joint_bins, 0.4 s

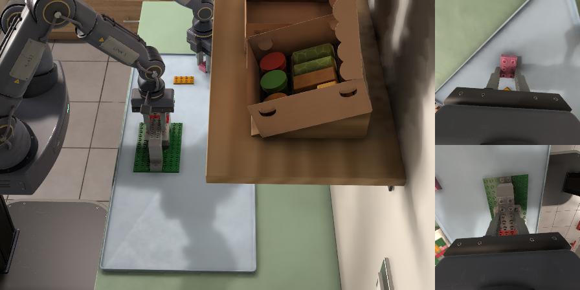R joints -46 51 -27 100 5 41 112, 436 -18 109, 1 1 -100, -100 -1 -1, 30. L joints 8 56 -17 75 -7 45 34, 555 346 25, 1 0 -100, 72 -69 1, 30. Torso joints 532. Base. Camera 646 -1363 1449, -2 69 -72, 100 2 -1

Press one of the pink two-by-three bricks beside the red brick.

127 125 128 127 128 133 128 105 128 127 128 129 128 127 128 0 128 128 128 128
